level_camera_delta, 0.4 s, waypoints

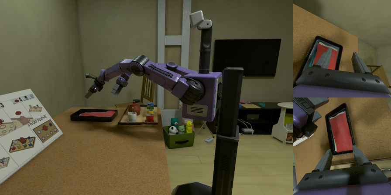R -238 235 1208, -52 81 -26, 12 37 92, 65. L -421 232 1170, -69 65 31, 5 -38 92, 65. Base. Camera 410, 0 22 98, 100 1 0

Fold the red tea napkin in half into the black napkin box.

R530440550513511492516 L550440420485499492515 B500500500
